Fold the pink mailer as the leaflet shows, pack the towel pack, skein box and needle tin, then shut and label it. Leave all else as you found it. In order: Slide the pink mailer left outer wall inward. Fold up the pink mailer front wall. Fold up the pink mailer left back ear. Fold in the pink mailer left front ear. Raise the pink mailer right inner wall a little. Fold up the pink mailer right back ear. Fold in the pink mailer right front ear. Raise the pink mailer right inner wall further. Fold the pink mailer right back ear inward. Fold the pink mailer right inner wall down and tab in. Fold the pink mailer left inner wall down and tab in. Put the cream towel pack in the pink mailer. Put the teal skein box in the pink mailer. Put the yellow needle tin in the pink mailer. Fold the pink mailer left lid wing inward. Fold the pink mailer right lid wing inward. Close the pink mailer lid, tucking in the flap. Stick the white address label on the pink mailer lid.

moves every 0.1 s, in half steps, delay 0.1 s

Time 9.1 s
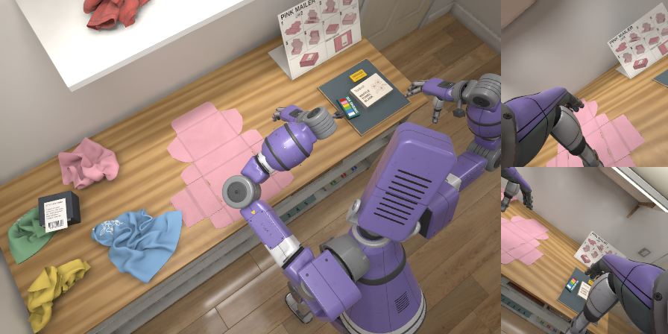C567 R641749412500600500442500582096t515488623i521606624m504606625r487607622e692763378 L540766402500600500557500418096t515512623i521394624m504394625r487393622e499750341

B527477497
B518484498
hold
hold
hold
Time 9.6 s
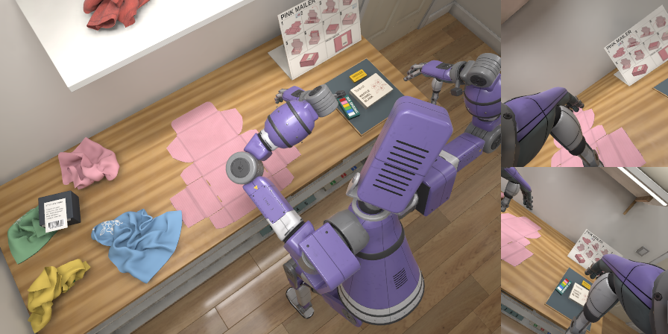C567 R643749423500600499443500582096t515488623i521606624m504606625r487607622e694763388 L542766413500600500557500418096t515512623i521394624m504394625r487393622e501750352

hold
hold
hold
hold
hold
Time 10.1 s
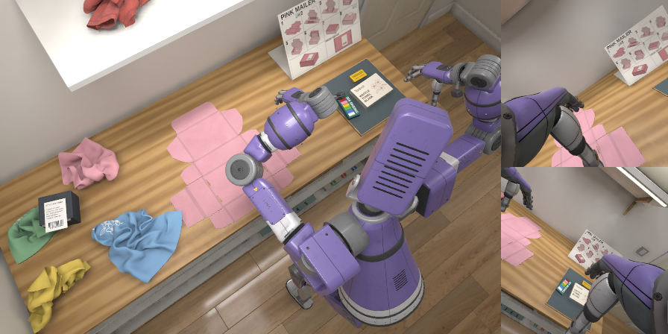C567 R643749422500600500443500582096t515488623i521606624m504606625r487607622e694763388 L542766413500600500557500418096t515512623i521394624m504394625r487393622e501750352

hold
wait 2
Li499500500m500507500r500502500
Li497500500m500533494r500520501
Li495500500m501556473r501552487
Li495500500m502552457r502563457
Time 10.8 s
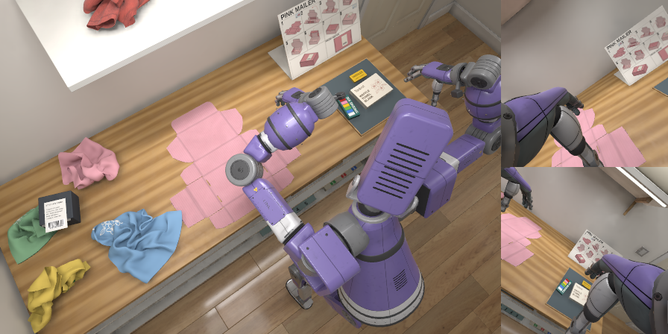C567 R643749422500600500443500582096t515488623i521606624m504606625r487607622e694763388 L542766413500600500557500418086t515512623i518394624m504428618r488417622e501750352

Lm502529460r502543447
Lr502515460
Lm501502491r501502486
Lm500500494r500500494
Lm500500496
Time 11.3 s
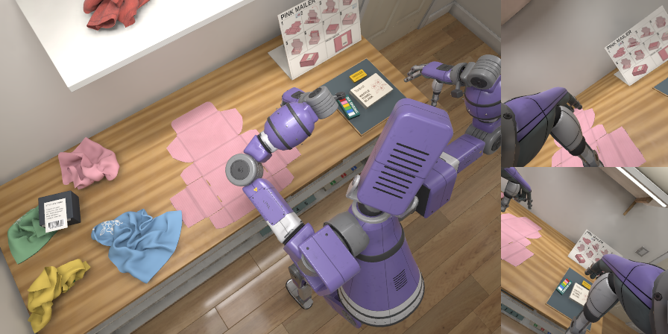C567 R643749422500600500443500582096t515488623i521606624m504606625r487607622e694763388 L542766413500600500557500418072t515512623i515395624m506457577r490461569e501750352

Lr500499497
hold
R499504504500498502500
R498508508498496502500
R498514510495496503500
R495518513495494503500e495518505
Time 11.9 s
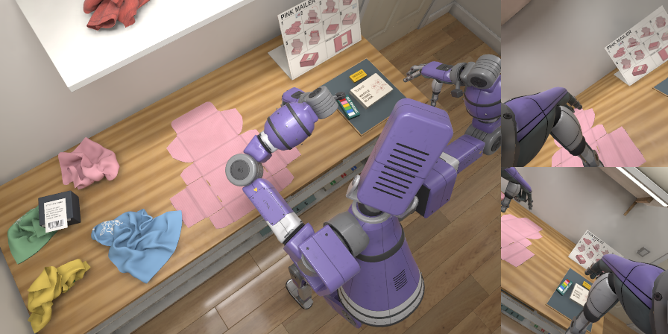C567 R643750423499600499442501581096t515488623i521606624m504606625r487607622e694764388 L542766413500600500557500418072t515512623i515395624m506456574r490460566e501750352

R492524517495492505500
R491530521492490507500
R489536524492488507500e491526504
R484540527492486509500e488532508
R478544528492486509500e489534506
